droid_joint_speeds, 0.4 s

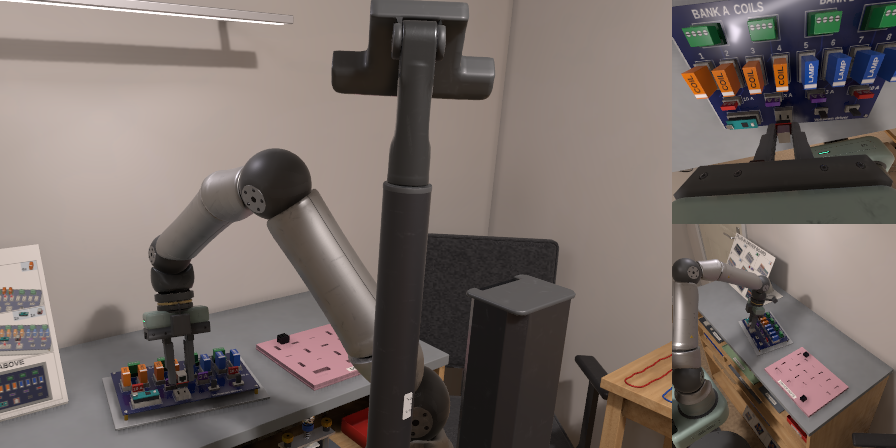R joints -53 29 -42 105 28 72 11, 431 186 63, -30 7 -95, -21 -98 0, 21. Torso joints 438. Base. Camera -530 623 625, 75 -61 -25, -62 -78 4

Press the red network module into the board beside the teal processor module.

[0.00, 0.00, 0.00, 0.03, 0.01, -0.05, 0.00, 1.00, 0.000, 0.000, 0.000, 0.000]
